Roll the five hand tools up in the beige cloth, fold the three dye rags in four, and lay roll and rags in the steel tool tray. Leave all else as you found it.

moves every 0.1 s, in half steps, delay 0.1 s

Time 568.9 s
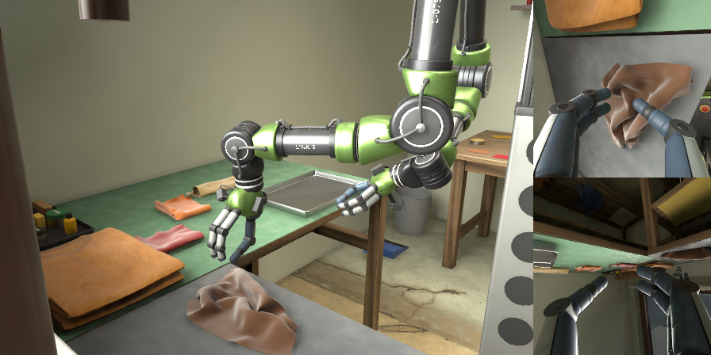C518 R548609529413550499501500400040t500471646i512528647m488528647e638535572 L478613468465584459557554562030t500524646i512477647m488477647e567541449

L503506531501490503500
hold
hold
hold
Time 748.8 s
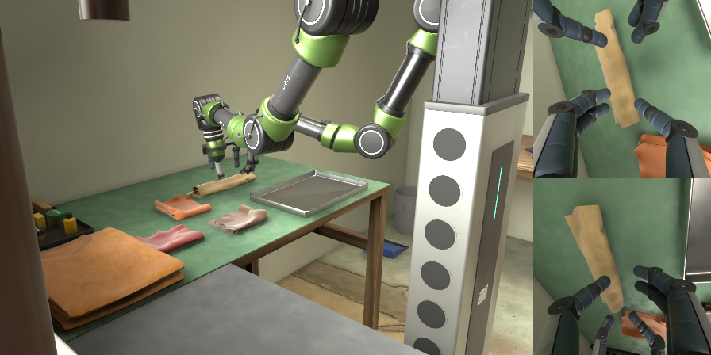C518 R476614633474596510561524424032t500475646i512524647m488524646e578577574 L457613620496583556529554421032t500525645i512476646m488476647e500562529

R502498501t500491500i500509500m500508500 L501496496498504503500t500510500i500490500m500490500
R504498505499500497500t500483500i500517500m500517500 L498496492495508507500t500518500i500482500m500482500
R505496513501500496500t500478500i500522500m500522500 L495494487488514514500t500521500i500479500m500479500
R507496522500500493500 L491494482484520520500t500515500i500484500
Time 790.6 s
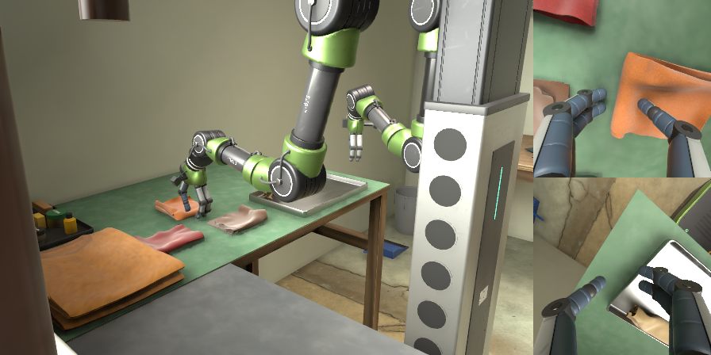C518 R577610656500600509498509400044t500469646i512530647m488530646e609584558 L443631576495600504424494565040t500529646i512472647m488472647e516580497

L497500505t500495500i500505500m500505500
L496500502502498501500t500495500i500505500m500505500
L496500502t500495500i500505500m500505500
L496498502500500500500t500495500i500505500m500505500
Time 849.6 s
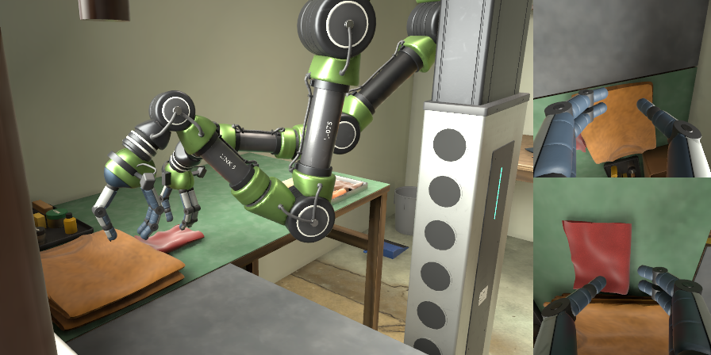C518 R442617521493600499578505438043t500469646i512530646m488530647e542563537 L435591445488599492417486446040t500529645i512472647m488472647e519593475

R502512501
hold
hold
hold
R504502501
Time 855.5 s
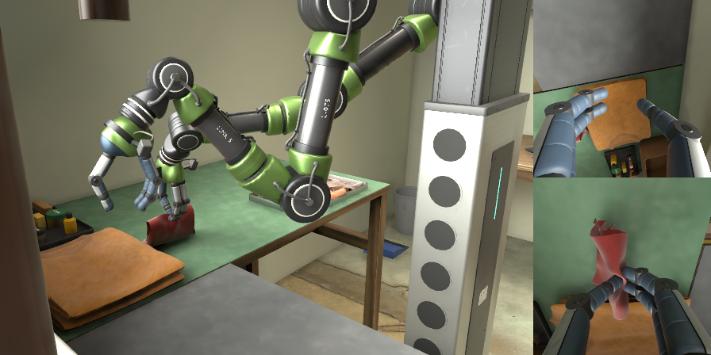C518 R438612525500600500578500437000t500493646i512508647m488507648e534542537 L435574445488599492417486446040t500529645i512472647m488472647e517582474

R504446501e498442499 L504448501e500446500
R504444501e498442499 L503446499e500446500
R504444501e498440499 L503446499e500446500
R503442502e498442499 L503442499e498444499
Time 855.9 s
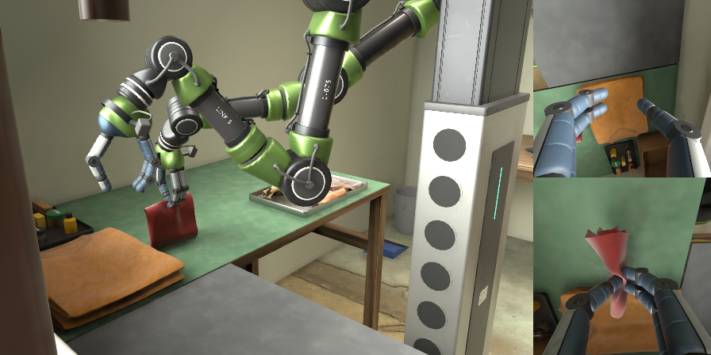C518 R438603525500600500578500437000t500493646i512508647m488507648e534533536 L435565445488599492417486446040t500529645i512472647m488472647e517573474

R502444501e496440499 L504444501e498444499
R503444499e496442499 L504444501e498446499
R503446499e497442498 L504446501e500448500
R504446501e498444499 L503446499e498448499
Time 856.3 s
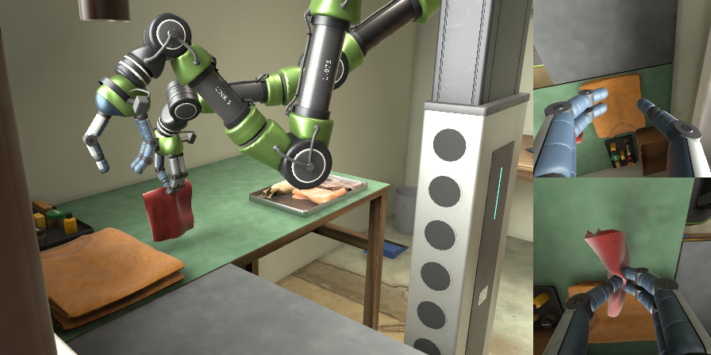C518 R438594525500600500578500437000t500493646i512508647m488507648e534524537 L435556445488599492417486446040t500529645i512472647m488472647e517564474

R504448501e498442499 L503448499e500446500
R504454501e496438499 L503456499e506446502
R504466501e494444498 L503466499e508456503
hold
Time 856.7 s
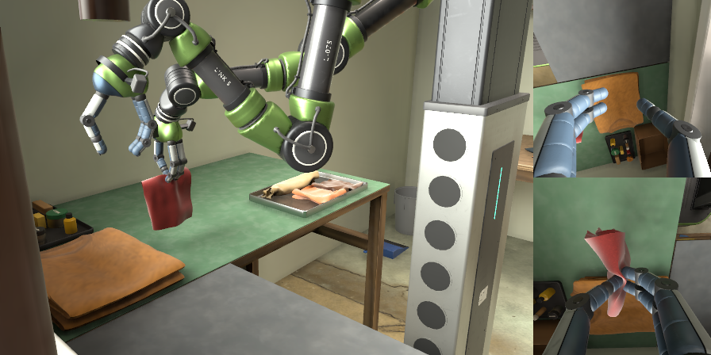C518 R438586525500600500578500437000t500493646i512508647m488507648e534515536 L435548445488599492417486446040t500529645i512472647m488472647e517555474

hold
hold
hold
hold
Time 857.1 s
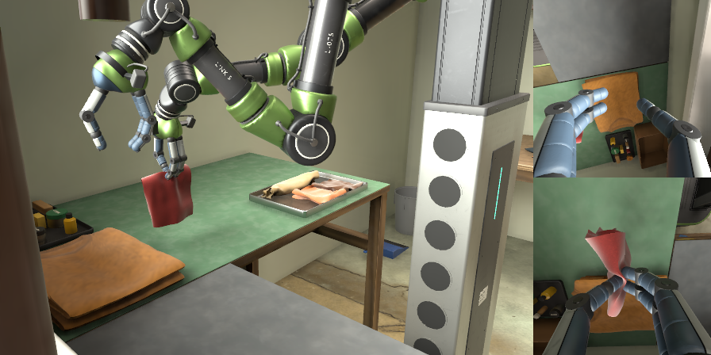C518 R438585525500600500578500437000t500493646i512508647m488507648e534511536 L435547445488599492417486446040t500529645i512472647m488472647e518552474

hold
R504496501
hold
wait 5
R509496504502502501500
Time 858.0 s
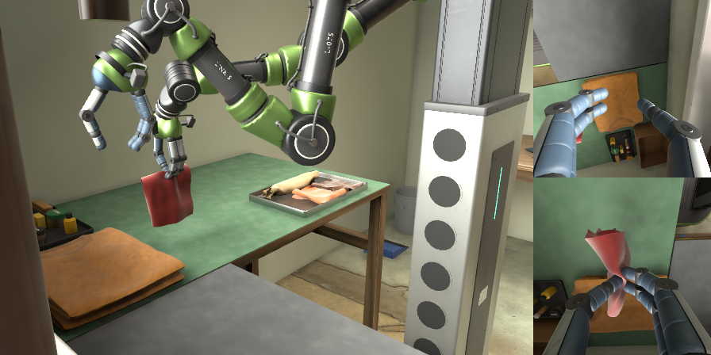C518 R438585525500600500578500437000t500493646i512508647m488507648e534511536 L435547445488599492417486446040t500529645i512472647m488472647e518552474

R518498510501504503500
R532498520501508506500
R546498529503510507500
R557498537504514508500
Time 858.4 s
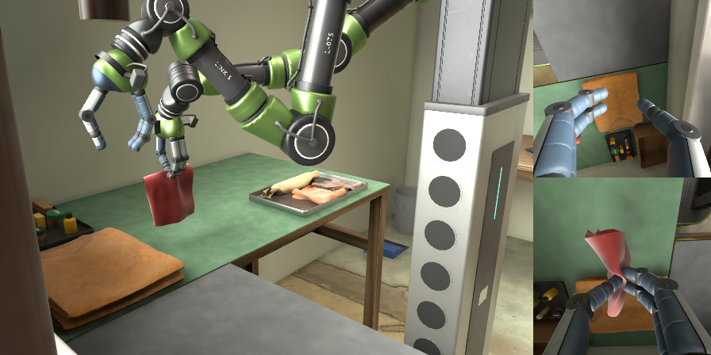C518 R440585526499600500576501435000t500493646i512508647m488507648e537516537 L435547445488599492417486446040t500529645i512472647m488472647e518552474

R562498538503514509500
R563498539503516509500
R564498541503516509500
R564498541504516508500
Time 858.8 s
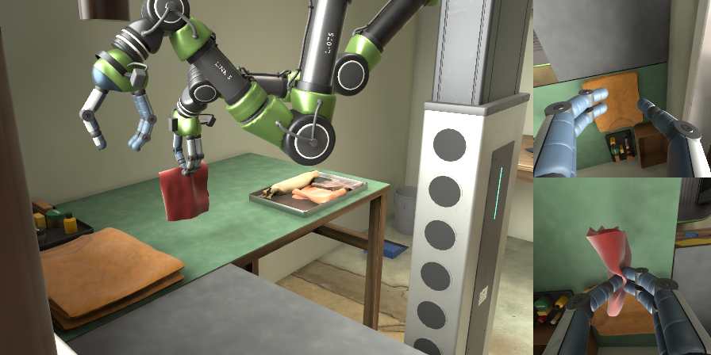C518 R449584532494600502571506430000t500493646i512508647m488507648e548529541 L435547445488599492417486446040t500529645i512472647m488472647e518552474

R564500541504516508500
R562500540504516508500
R562500540504516508500
R561500542504518508500
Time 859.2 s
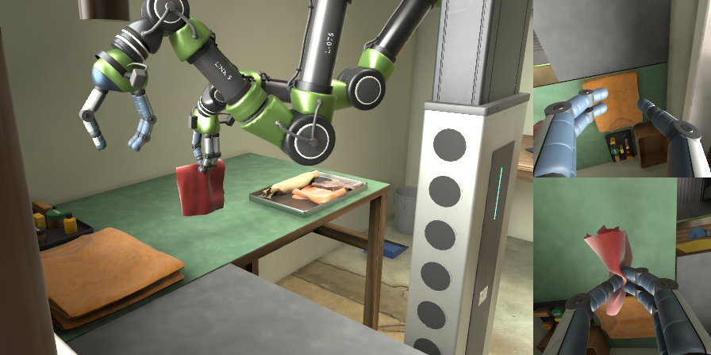C518 R459584539489599505564511424000t500493646i512508647m488507648e560538544 L435547445488599492417486446040t500529645i512472647m488472647e518552474

R561500542504520508500
R559500545505522506500
R557500544505524506500
R556500546507526505500
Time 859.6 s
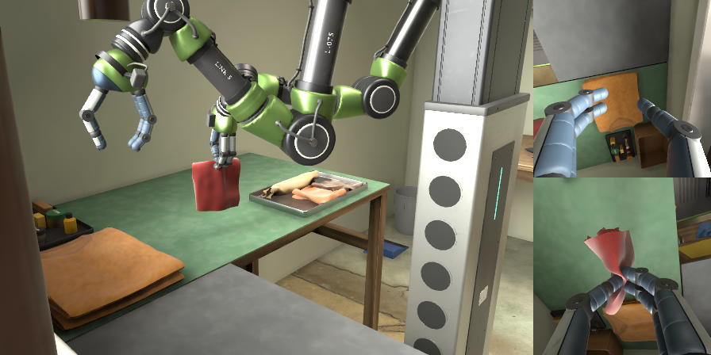C518 R468585546486599509554515417000t500493646i512508647m488507648e569544547 L435547445488599492417486446040t500529645i512472647m488472647e518552474

R556500546507526505500
R558500547507526505500
R558500547507526505500
R556502546505526503500
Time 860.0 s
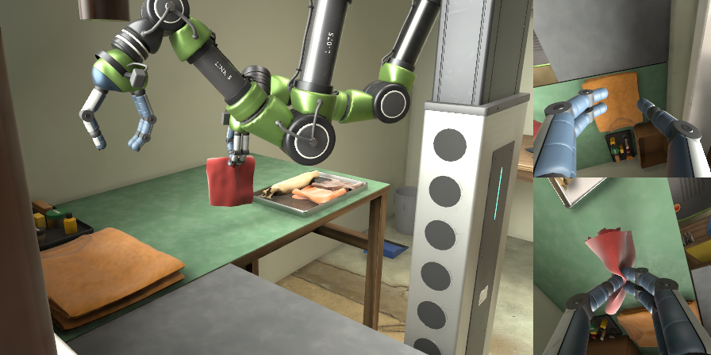C518 R477585554484598514541520411000t500493646i512508647m488507648e577547550 L435547445488599492417486446040t500529645i512472647m488472647e518552474

R556502546507526505500
R556502546507526505500
R555500547507526505500
R556500549507526505500
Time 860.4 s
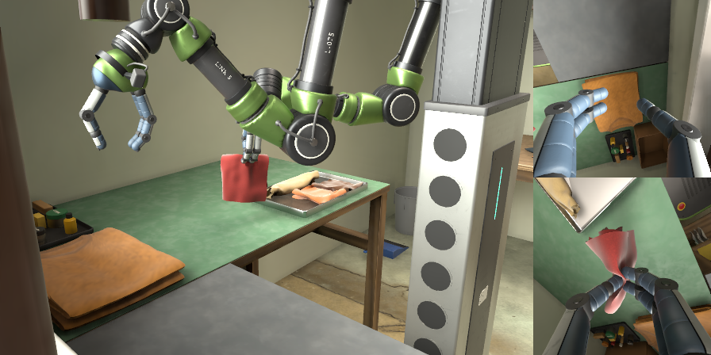C518 R486585561484597520527523407000t500493646i512508647m488507648e583549552 L435547445488599492417486446040t500529645i512472647m488472647e518552474

R556500546507526505500
R556502546507526505500
R556502546505526503500
R555500547505526503500
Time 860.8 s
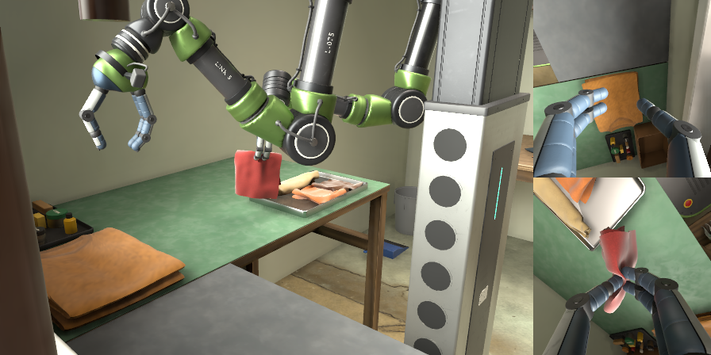C518 R495586569485596525512527405000t500493646i512508647m488507648e590551554 L435547445488599492417486446040t500529645i512472647m488472647e518552474

R556500546507526505500
R556500546508528503500
R553502546506530502500
R551502545504532501500
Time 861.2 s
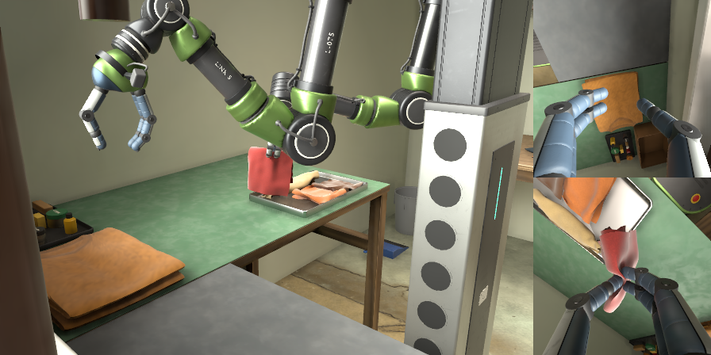C518 R504586577487594530497530405000t500493646i512508647m488507648e596552555 L435547445488599492417486446040t500529645i512472647m488472647e518552474

R550504544504532501500
R550504544504532501500
R550502544504532501500
R549502546504534501500
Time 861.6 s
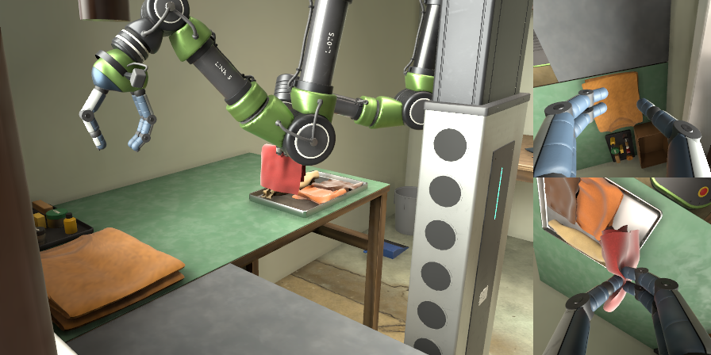C518 R512587584492594534480532407000t500493646i512508647m488507648e598553556 L435547445488599492417486446040t500529645i512472647m488472647e518552474

R549502546504534501500t500519490
R549502546504534501500
R550504544504532501500
R550504544504532501500
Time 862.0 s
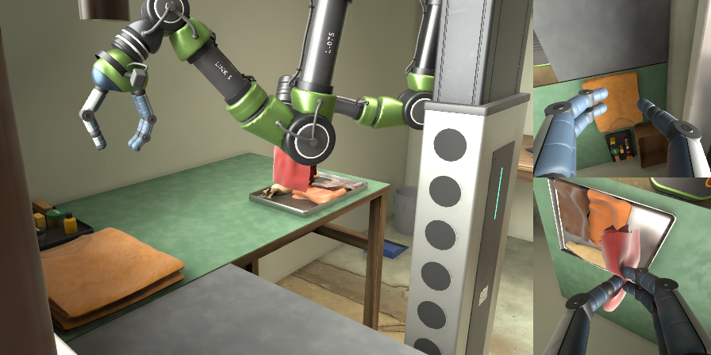C518 R520587592498593537463534414000t500493646i512508647m488507648e600553557 L435547445488599492417486446040t500529645i512472647m488472647e518552474

R550506544504532501500
R545514543504530501500
R542520541502524501500
R533522533500518500500
